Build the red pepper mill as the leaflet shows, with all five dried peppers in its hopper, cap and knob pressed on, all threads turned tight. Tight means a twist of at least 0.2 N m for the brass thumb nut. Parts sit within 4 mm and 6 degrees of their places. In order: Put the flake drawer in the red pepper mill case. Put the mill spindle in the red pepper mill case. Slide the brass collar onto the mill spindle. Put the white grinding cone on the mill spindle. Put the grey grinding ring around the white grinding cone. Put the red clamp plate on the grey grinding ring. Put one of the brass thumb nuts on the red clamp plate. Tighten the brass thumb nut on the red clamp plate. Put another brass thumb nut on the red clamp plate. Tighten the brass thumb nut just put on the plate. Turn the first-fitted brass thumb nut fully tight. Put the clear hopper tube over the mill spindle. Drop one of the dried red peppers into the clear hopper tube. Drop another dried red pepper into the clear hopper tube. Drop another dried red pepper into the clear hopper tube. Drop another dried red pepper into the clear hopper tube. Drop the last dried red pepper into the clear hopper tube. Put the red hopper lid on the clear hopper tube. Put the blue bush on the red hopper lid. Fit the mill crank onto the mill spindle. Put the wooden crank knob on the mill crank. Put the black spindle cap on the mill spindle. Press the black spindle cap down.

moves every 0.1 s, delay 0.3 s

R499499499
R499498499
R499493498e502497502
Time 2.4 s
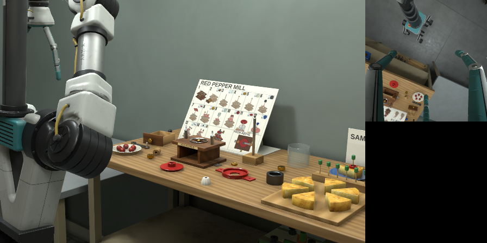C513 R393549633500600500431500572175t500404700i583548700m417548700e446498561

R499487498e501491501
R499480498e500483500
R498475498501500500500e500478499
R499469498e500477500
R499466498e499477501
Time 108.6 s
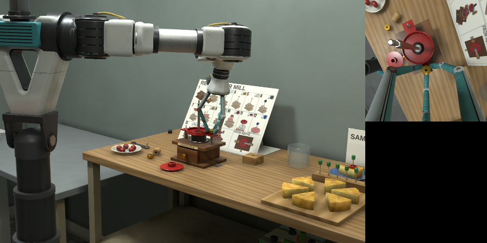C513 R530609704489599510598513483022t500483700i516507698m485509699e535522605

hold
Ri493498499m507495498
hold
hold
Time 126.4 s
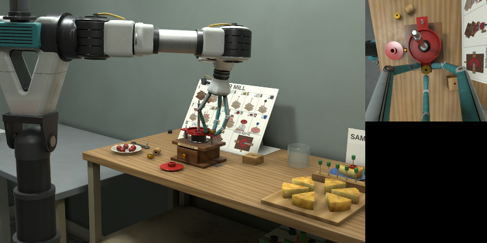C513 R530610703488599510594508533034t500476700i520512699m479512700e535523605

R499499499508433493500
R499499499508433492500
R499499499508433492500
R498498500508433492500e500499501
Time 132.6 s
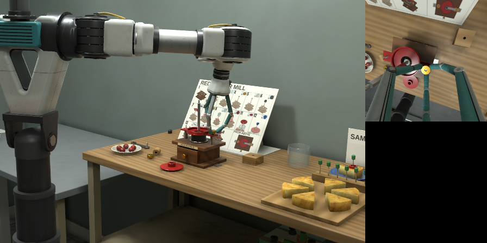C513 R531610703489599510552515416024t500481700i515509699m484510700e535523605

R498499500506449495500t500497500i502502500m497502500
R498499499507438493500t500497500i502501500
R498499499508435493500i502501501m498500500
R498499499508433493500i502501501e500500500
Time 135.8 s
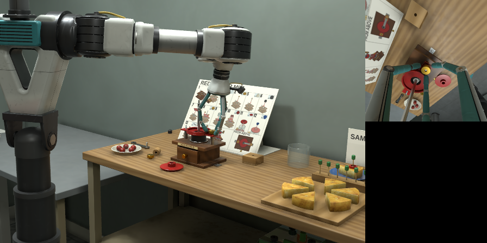C513 R531610703489599510439501421035t500476700i521512700m479512699e535523604

R498498499i496498500
R498499500500503500500t500506500i496497500m504497500
R498499500498521502500t500501500i496497500m504497500e500498500
R498499499495542505500t500502499i499499499m502499499
R499499499493558506500t500506498i493497498m506496498
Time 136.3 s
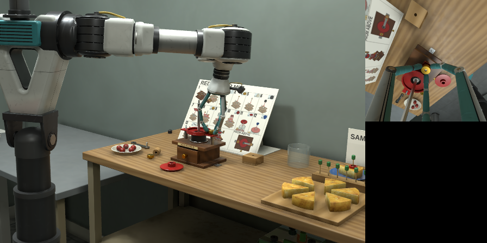C513 R531609703489599510439501421026t500481700i517510700m483510700e535523604

R499499499492565507500t500509497i491497497m507494497
R499499499492567507500e500499500
R498499499492568507500t500506498m507493497
R498498499492569507500
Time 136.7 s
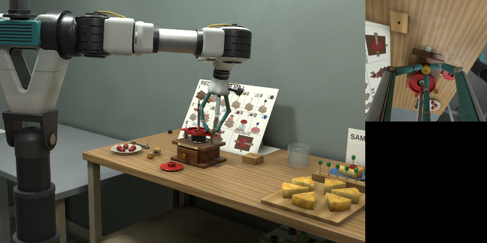C513 R530610703489599510410494457023t500483699i515508699m485511699e535523605

R498498499492569507500i492496497m507492497
R498498499492568507500e500500500
R499498499492568507500
R499499499492568507500
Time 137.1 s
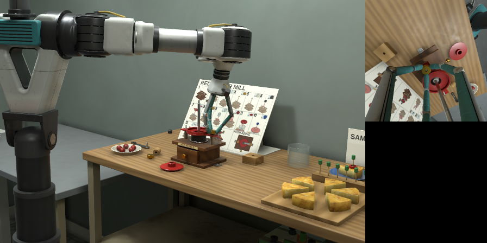C513 R530610703489599510407486533022t500483699i515509699m485510699e535523605

R499499499492569507500i490497497e500499500
R499499499493569507500
R499498499493569507500
R499498499493568507500
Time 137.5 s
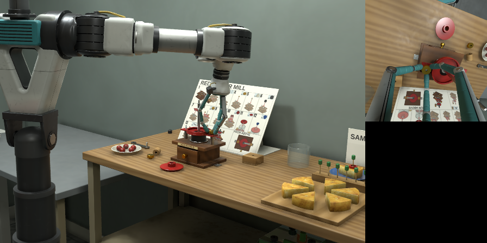C513 R530610703489599510458486590022t500483699i516509699m485510699e535523605

R499498500492568508500t500505499m505493498e500500501
R499498499492568508500
R499498499492569508500t500507498i488496496m506492498
R499498499492569507500t500508498i487495496m507493498
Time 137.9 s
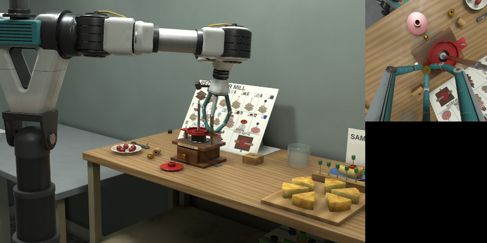C513 R530610703489599511535494593022t500483699i516509700m485509698e535523604

R499498499492568507500e500499500
R499498499492568507500t500509497i487495495m508493497
R499498499492568507500t500510497
R499499499492569507500
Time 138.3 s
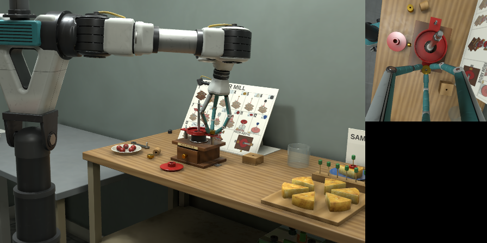C513 R530610703488599510591506541022t500483699i515508699m485508698e535523605

R498498498493569507500t500507498i491498497m505496499e501497500
R498498498493569507500i492498498
R499498499493565507500
R499498499495547505500
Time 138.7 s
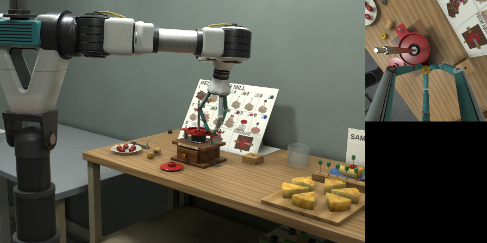C513 R531610704489599510592514464021t500482700i514508699m485508698e535523605

hold
R498499499499510501500t500508497i490499497m506493497
Rt500509497i489498497m507492497
Rt500510497i488498497m508491497
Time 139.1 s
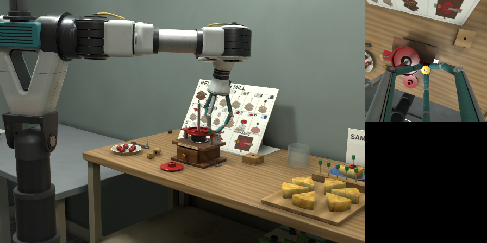C513 R531610704489599511550515415022t500482700i515507699m485510699e535522605

Ri487498496m508490496
hold
hold
hold
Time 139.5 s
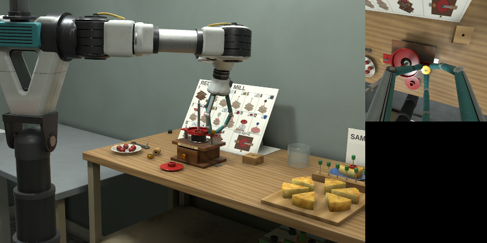C513 R530610704489599511546515412022t500483699i515507699m485509699e535522605

hold
hold
hold
hold
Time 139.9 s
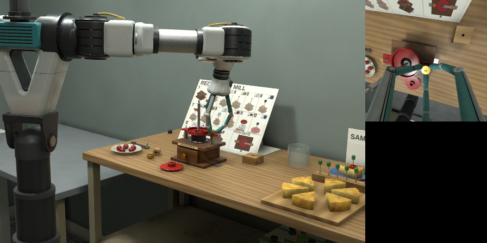C513 R531610704489599511546515412021t500483699i514508698m485509699e535522605

hold
hold
Ri489497497m509492496
hold
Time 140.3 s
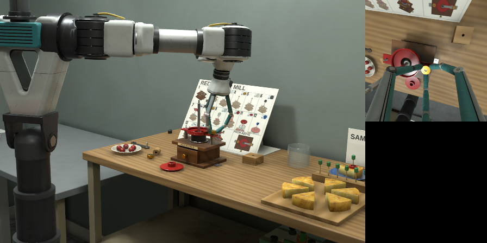C513 R531610704489599511546515412021t500483699i514508698m484508699e535522605

hold
hold
hold
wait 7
Ri490496498
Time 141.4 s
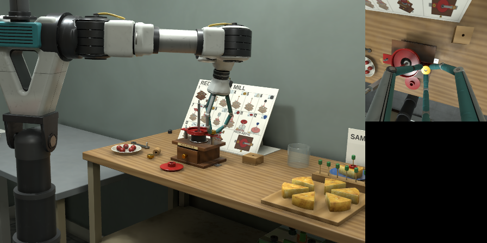C513 R531610704489599511546515412021t500483699i514508698m484508699e535522605

R498498498t500505499i495498499m504496499
R498497498t500499500i499500500m499500500
R499497499i500501500
R499495499t500499500i501501500m498501500
R499485499t500498500i501502500m498501500
R498473499t500497500i503502500m497502500
R498456499t500491500i508505500m492505500
R496444499500498500500t500490499i510505500m492505500
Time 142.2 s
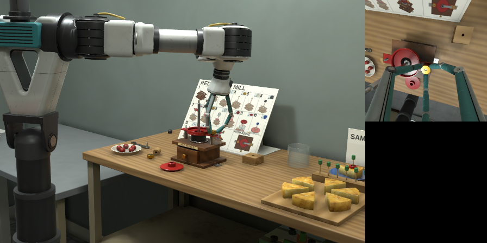C513 R531609703489599511546515412025t500481700i516509699m483509699e535522605

R489441497500493499500i508504500
R481447495500487498500t500496500m497502500
R474464492501482497500
R470480491501478496500
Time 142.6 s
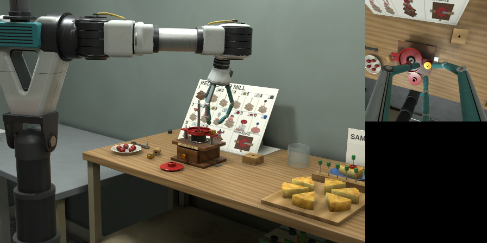C513 R530598703489599511546515412042t500472700i523513699m476513699e535520603

R469493491501477496500e500497497
R468501492500476496500e500498498
R468507492500477497500e500499500
R468510493500476497500
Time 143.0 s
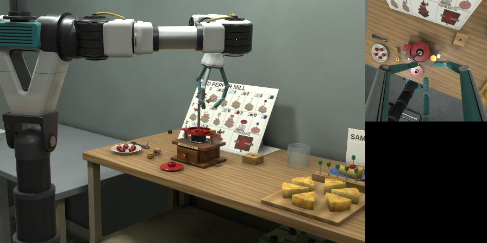C513 R523584701490599510561514422050t500468699i527515699m473515699e535517602

R469512495501476497500
R469513497501476497500
R469513500500477497500
R470513501500477497500
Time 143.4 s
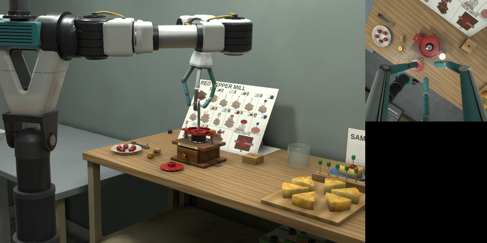C513 R513586699492599508581511442050t500468700i527515699m473515699e535517603

R471513503500477497500
R472513504500476498500
R472513506500476498500
R472513508500476498500
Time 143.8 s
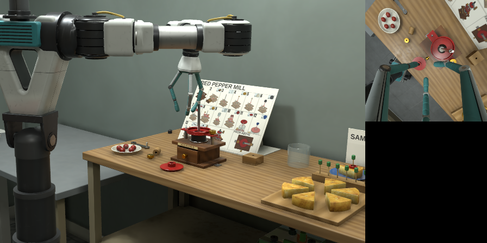C513 R504591699493600506594508466050t500468700i527515699m473515699e535518606

R472513510500477498500e496502522
R473513511500477497500
R473513512500476497500
R474513514500476498500
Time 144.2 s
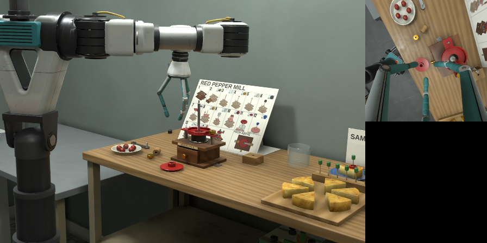C513 R495596700495600504600506493050t500468700i527515699m473515699e534519613

R475514516500476498500
R476515518500477498500
R476517520500476498500
R476519522500476498500
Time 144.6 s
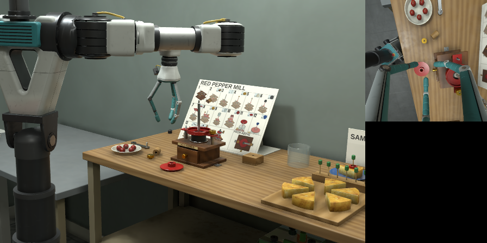C513 R487600705497600503598503520050t500468700i527515699m473515699e532520622

R476524523499476498500
R477531522499477498500e484512532
R479542520499479499500e484515529
R482550517500482499500
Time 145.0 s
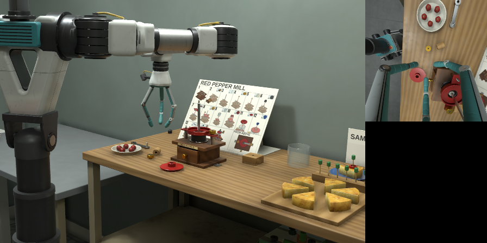C513 R479606711498600502589501546050t500468700i527515699m473515699e528523632

R488550511500488499500
R493542506
R496530501501497500500
R498519500
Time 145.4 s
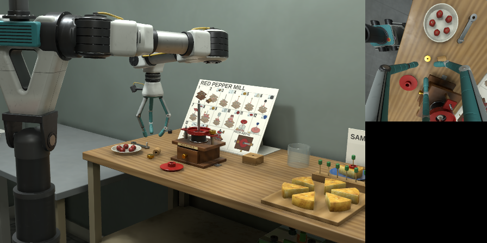C513 R473619718500600500575501567050t500468700i527515699m473515699e522528643

R498510499
R499505499
R499502499
hold
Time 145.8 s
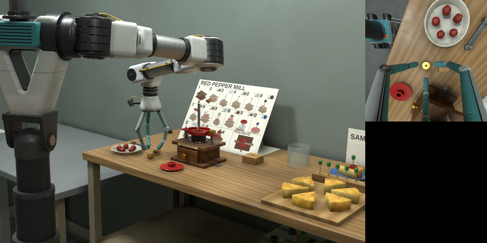C513 R471631720500600500570500571050t500468700i527515699m473515699e520534646

hold
hold
R498505499t500501500m501500500
R498512499t500505499i494497499m506497499
